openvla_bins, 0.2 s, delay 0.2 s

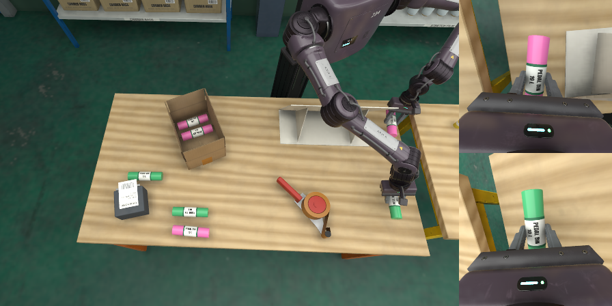R 673 193 1095, 29 61 73, -95 6 32, 39. L 755 -147 1243, -5 61 79, -98 -18 8, 39. Base. Camera 1153, -1 -41 -91

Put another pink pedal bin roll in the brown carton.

129 115 96 111 154 118 83 133 128 87 110 123 130 85 128 128 128
